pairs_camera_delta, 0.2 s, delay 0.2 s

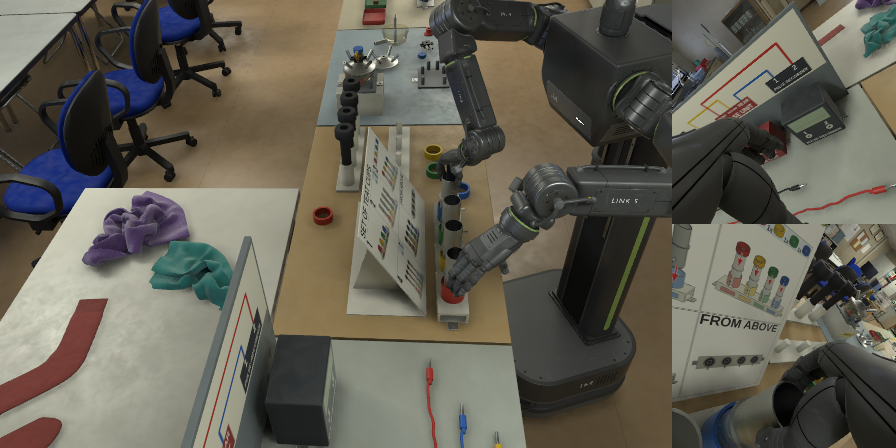R 294 -110 1540, 10 71 69, -56 -53 63, 36, tips 13 15 104, 17 63 105, 4 64 106, -11 56 102, -23 57 92. L 249 91 1037, 8 73 67, 96 -23 14, 81, tips 13 10 103, 18 -89 104, 3 -90 105, -11 -90 102, -24 -88 86. Base. Camera 1140, -8 -74 -67

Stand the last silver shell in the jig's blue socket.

R: position x=-2 y=-14 z=-11 rotation rx=-0.3 ry=-3.1 rz=-3.0 grip=+2 thumb thumb_x=+0 thumb_y=-2 thumb_z=+0 index index_x=+0 index_y=+2 index_z=+0 middle middle_x=+0 middle_y=+2 middle_z=+0 ring ring_x=+0 ring_y=+1 ring_z=+0 little little_x=+0 little_y=+2 little_z=+0 | L: position x=+0 y=+0 z=+0 rotation rx=-0.1 ry=+0.0 rz=+0.0 | base forward=+0 left=+0 turn_left=+0.0
